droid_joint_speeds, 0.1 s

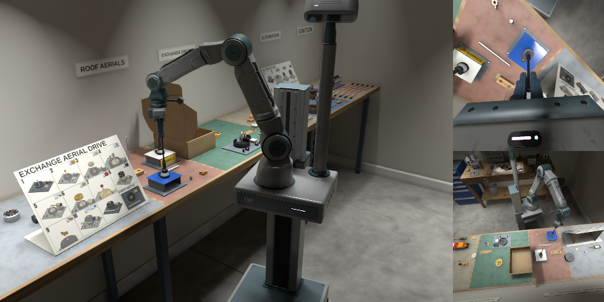R joints 65 17 -18 101 6 62 -26, 144 -467 1093, 0 -1 -100, 86 52 0, 6. Torso joints 543. Base. Camera 1414 424 1637, -84 -39 -38, -42 91 -2

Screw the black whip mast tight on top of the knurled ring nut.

[-0.29, 0.04, -0.36, -0.01, 0.12, 0.02, 1.95, 1.00, 0.000, 0.000, 0.000, 0.00]
